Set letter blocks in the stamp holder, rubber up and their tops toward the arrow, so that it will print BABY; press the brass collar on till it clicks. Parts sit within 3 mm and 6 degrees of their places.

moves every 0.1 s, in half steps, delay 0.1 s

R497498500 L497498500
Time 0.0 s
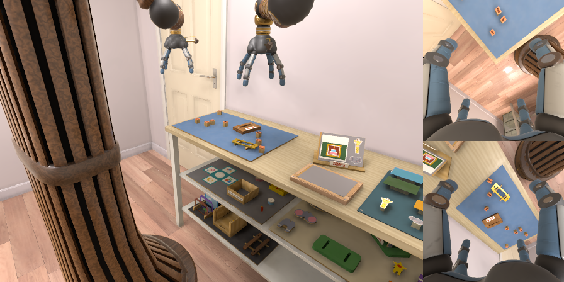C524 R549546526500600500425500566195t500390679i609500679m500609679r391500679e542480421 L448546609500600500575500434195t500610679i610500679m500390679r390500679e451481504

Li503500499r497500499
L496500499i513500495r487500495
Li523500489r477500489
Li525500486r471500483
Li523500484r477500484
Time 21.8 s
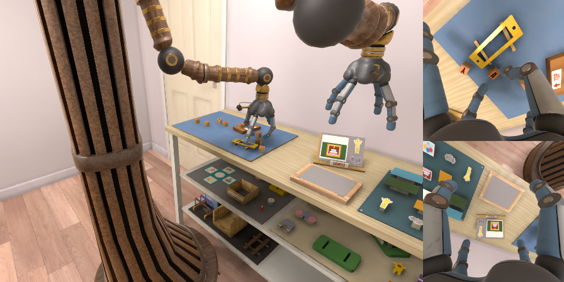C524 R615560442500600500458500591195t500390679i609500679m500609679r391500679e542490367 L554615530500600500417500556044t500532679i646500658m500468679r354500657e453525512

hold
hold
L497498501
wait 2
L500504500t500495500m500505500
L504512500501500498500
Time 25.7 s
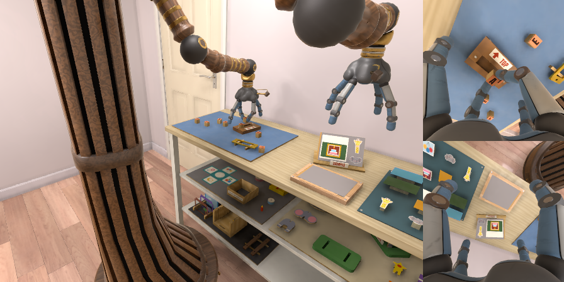C524 R614560442500600500458500591195t500390679i609500679m500609679r391500679e542490367 L544611583500600501554500416020t500520678i616500676m500480679r384500677e476514508

hold
L496498500
L491500501
L491504501500498500500
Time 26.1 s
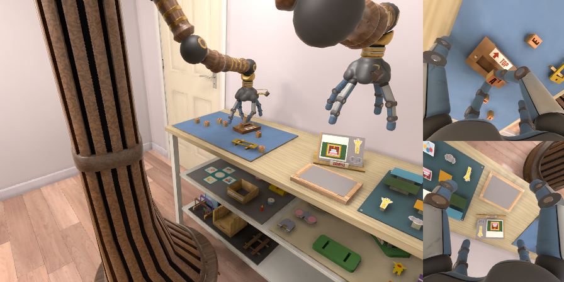C524 R615560442500600500458500591195t500390679i609500679m500609679r391500679e542490367 L544611583500600500554500416020t500520678i616500676m500480679r384500677e476514508

L493508502
L496512500
L496518500
L496522500
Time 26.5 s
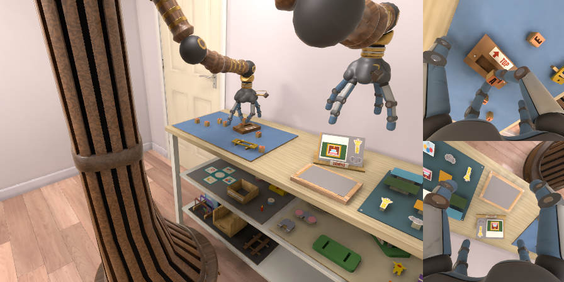C524 R615560442500600500458500591195t500390679i609500679m500609679r391500679e542490367 L543614583500600500555500417020t500520678i616500676m500480679r384500677e476514509

L494522500
L494520498
L495516496
L496508499
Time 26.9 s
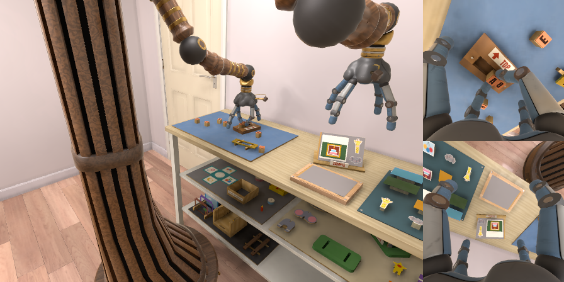C524 R615560442500600500458500591195t500390679i609500679m500609679r391500679e542490367 L543619583500600500555500417020t500520678i616500676m500480679r384500677e475515510

L496504500
hold
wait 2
Lt500494497m500509496
Lt500499500m500501500
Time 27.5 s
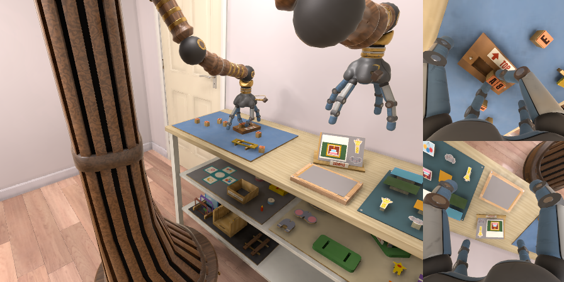C524 R615560442500600500458500591195t500390679i609500679m500609679r391500679e542490367 L543620583500600500555500417020t500520679i616500676m500480679r384500677e475515510

Lt500501500m500499500
L498498499t500502500m500499500
Lt500502499m500498499
L497498501t500503499i502500499m500497499r498500499
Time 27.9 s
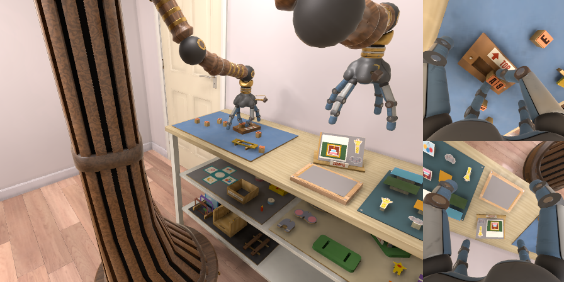C524 R614560442500600500458500591195t500390679i609500679m500609679r391500679e542490367 L543619583500600500555500417025t500522679i616500676m500478679r384500677e475515510

L497490501t500508500i513500493m500491499r485500492
L496478500501502498500t500508500i517500491m500491500r478500487
L487460506500510500500i522500487r477500485
L476450516500522500500i514500491r484500489
